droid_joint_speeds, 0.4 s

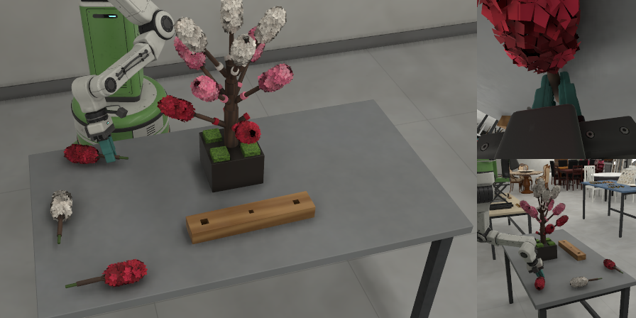R joints -114 42 133 121 -5 -78 65, 617 95 728, 36 27 -89, -93 12 -34, 12. Torso joints 478. Base. Camera 2178 473 2005, -77 1 -63, 0 100 1

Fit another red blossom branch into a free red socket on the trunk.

[-0.07, 0.05, -0.16, 0.26, -0.21, -0.18, 0.04, 0.93, 0.002, 0.000, 0.000, 0.000]
